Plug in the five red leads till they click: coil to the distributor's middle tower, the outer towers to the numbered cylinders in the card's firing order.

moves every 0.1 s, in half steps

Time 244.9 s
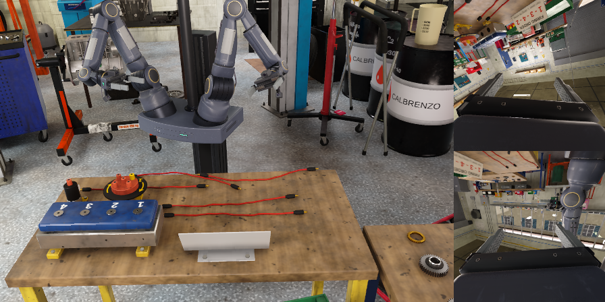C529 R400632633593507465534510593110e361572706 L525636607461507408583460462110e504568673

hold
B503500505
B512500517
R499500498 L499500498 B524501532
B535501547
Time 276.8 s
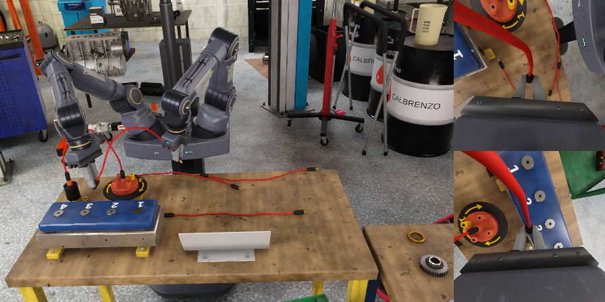C529 R383672510518597482466489407013e342598590 L446666540488596526547482586013e491584588

R451496475492508471500 L394454501510512530500
R451496475492508471500 L396456500510512530500
R451494475491508469500 L396454500510514530500
R451494475491510469500 L394454501510514530500
R451494477492510471500 L396456500510514530500
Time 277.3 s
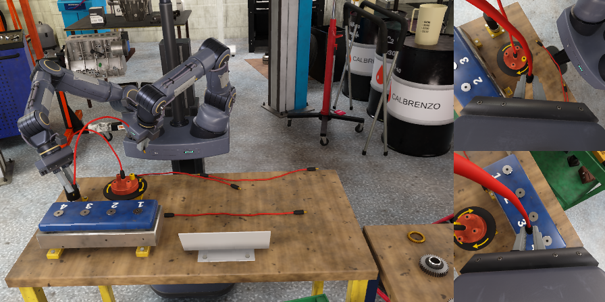C529 R369671502543586473456494410013e330606594 L417653540467586538562489578013e483591580

R456494477493508473500 L402468499510512528500
R461494479492506475500 L412488502509510527500
R469496483494506481500 L432522502507508521500
R476496488496506484500 L447554503505508517500
R484498492497504488500 L463578500505506511500
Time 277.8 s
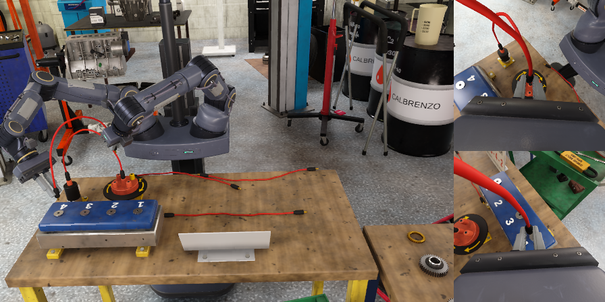C529 R359670497558574465450499414013e322616595 L395655539454574549571497571013e472603571

R487502495497502493500 L472590501504502509500
R492510497498502494500 L481584501500502506500
R497516499 L490568502500502504500
R498518501499500498500 L495548504
R501514502 L499526503
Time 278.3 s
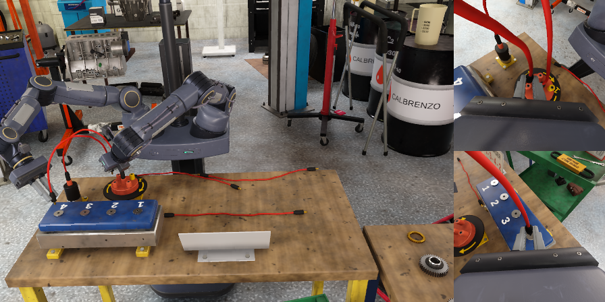C529 R356674495561571464449500414013e321620595 L390675539452571551572499569013e470614565

R501508502
L503500501
hold
R503498503
hold
L503498503
R503496503
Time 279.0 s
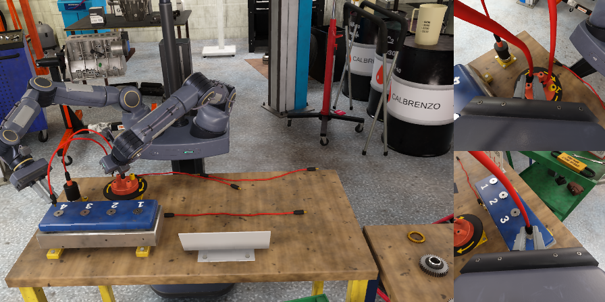C529 R356675495561570463449500414013e320621595 L390677539452571551572499569013e470614565

R505496502
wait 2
R503498503
hold
R503502501 L503502501501500502500
R504510500502500499500 L506508500
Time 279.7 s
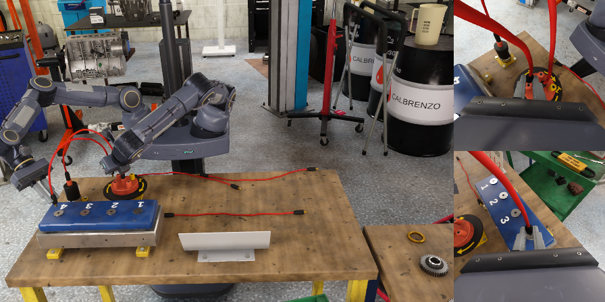C529 R357676495561570464449500414013e320621595 L390677539451571552572500569013e470615565

R504516500 L508514499501500502500
R503518501 L504518500
R502518504e497514497 L502518504
R502514504e497514497 L502516504
R503512501e498514496 L503512503
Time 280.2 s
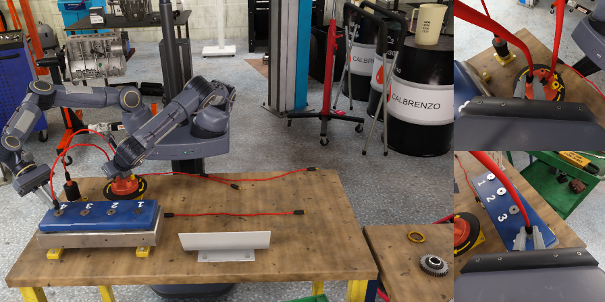C529 R357681495561571464449501414013e320624594 L390682539451570552572500569013e470617564

R503512501501500502500e500512494 L503512503
R503512501 L503512501
R502514504501500502500 L503514501
R502518504 L503518501499500498500
R502518504503500503500
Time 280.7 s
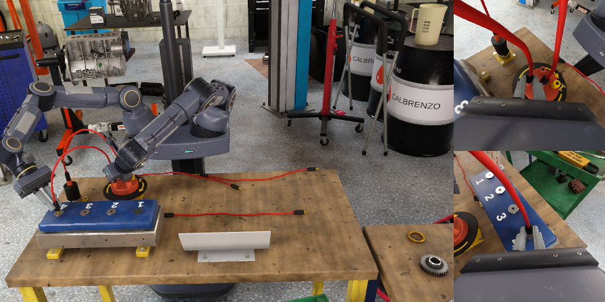C529 R357682495561570463448500414013e319626593 L391684539450570552572500569013e470618563

L501512502498500496500
hold
hold
R502516504 L503514501497500497500
R502520504503500503500 L503518501
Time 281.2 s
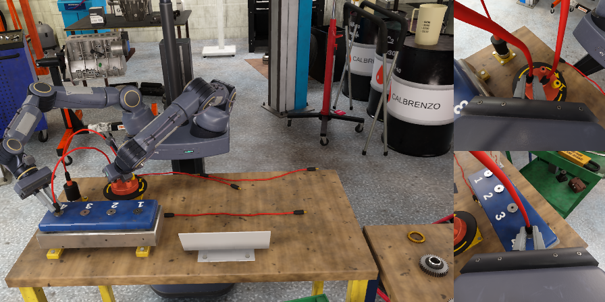C529 R357683495560571464448500414013e319626593 L390684539451570552572500569013e470619563

R502524504504500505500 L503522501496500495500
R500528504 L503526501
R500532504 L503528501
R500536504505500507500 L503532501496500495500
R500540504 L502534499495500493500
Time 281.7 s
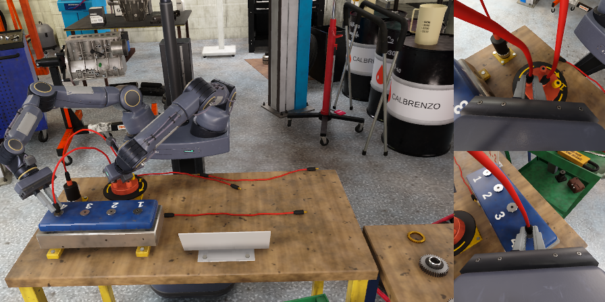C529 R357684495559571463448499415013e319626593 L390685539450571551572501569013e470619563

R500544504 L504538498
R500546504509498505500 L504540498
R500550504 L502540499
hold
hold
hold
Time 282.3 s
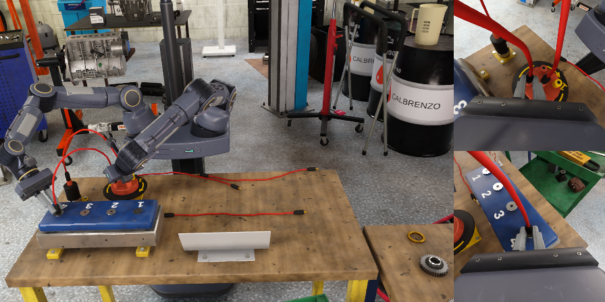C529 R357685495560571463448499415013e319627593 L390686539450570551572501569013e470620563

R500528504506500504500 L503524501498500494500
R502516504504500500500 L503512501500500496500e495496504
R502506504 L501506502501500497500e493496503
R503500503503498501500 L501500502
R503498503 L501498502500500500500
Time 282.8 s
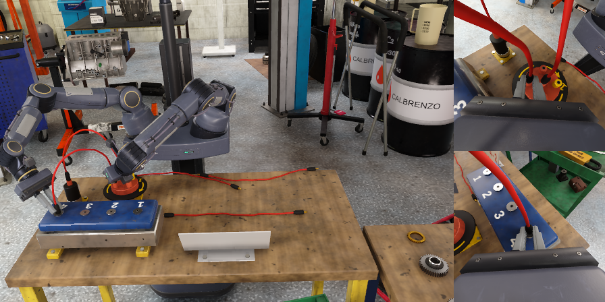C529 R357685495561571464448501414013e319627593 L390686539451570552573499569013e469619563

R503498503500500500500
hold
hold
R503498503500500500511 L501498502498498501510
L501498502498498501507
L501498502500500500500
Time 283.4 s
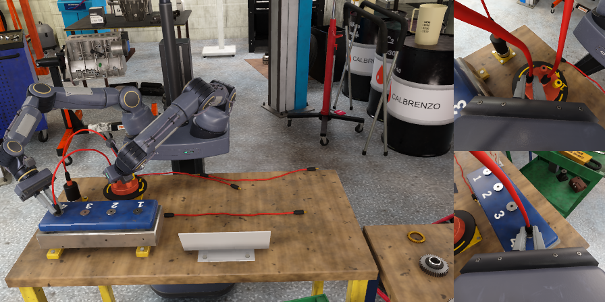C529 R357685495561571464448501414013e319626593 L390686539451570552572500569014e470618563

hold
hold
L503500503
hold
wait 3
L503500503
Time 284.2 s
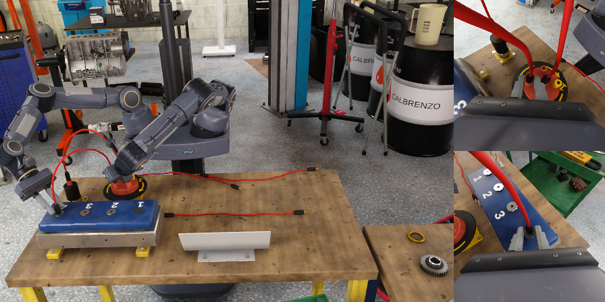C529 R357685495561571464448501414024e319626593 L390686539451570552572499569020e469619563

L506502504
hold
hold
hold
R496492506 L507492497
R489482511 L514484492
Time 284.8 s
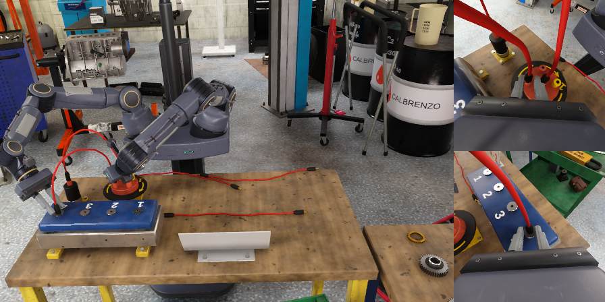C529 R357684495561571464448501414024e319626594 L391685539451570552572499569020e470618563

R485462515 L520476485
R484442518501500502500 L525474483499498498500
R489424515502498504500 L529478486498498496500
R498408512500498506500 L530486490498498494500
R509398507500498506500 L528496495498498494500
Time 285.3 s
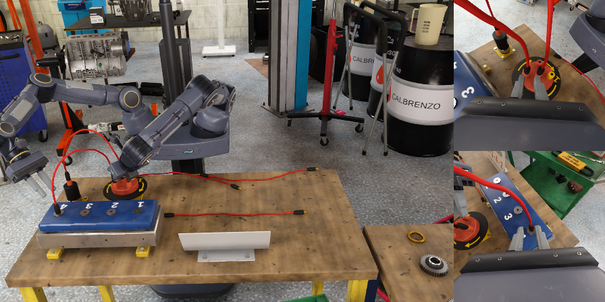C529 R353668499559573465449500414024e320617598 L397680534452572551571498570020e473616564

R514390507501498508500 L528502499495498493500
R521394509504498509500 L534504499494496492500
R526396511503496512500 L547506498495494487500
R538406512505494517500 L568508496492492482500
R547420515506494524500 L585510495490490476500
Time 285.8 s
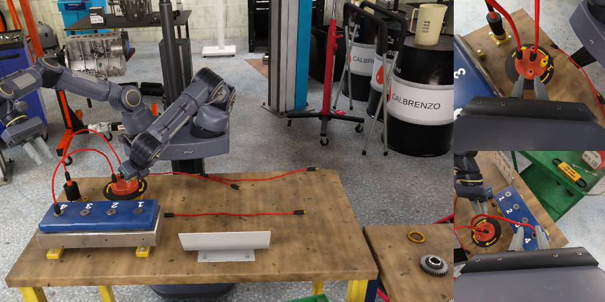C529 R359641501552579469452497412024e330602597 L409682533458579545568494573020e478609566

R554440516507494527500 L601512493488490472500
R560456519509492531500e552472479 L611514491488488470500
R560476519509492531500 L613514490488488470500
R562490520509490533500 L615514491487486469500
R563510521509490533500 L615514491486486467500
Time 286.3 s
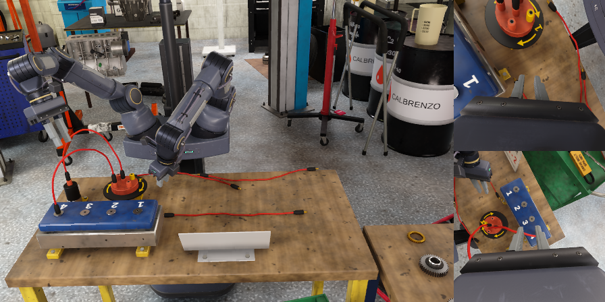C529 R374631505530593479460492409024e344594593 L437686530476592531556487582020e487598573

R562526520509492531500 L615514491487488469500
R560542519509492531500 L613514490487488469500e507476521
R562554520509492531500 L613514490487488469500e501478519
R562564520509492531500 L614514492486488467500
R560564519509492531500 L614514492486486467500
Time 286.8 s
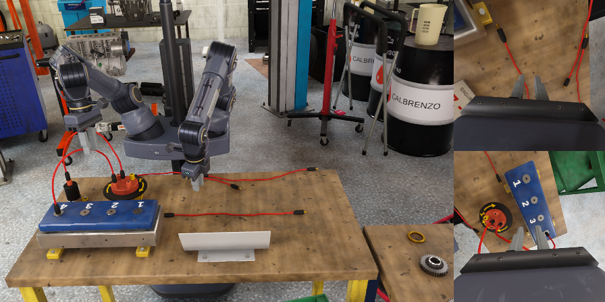C529 R391643510502599488470489405024e356592587 L468690527502598518541483590020e490591580

R562568520509490533500 L615514491486486467500
R562566520509490533500 L615512491487486469500
R562564520509492531500 L615512491487486469500
R562564520509492531500 L615514489487488469500
R562566520509492533500e581542455 L615514491487488469500
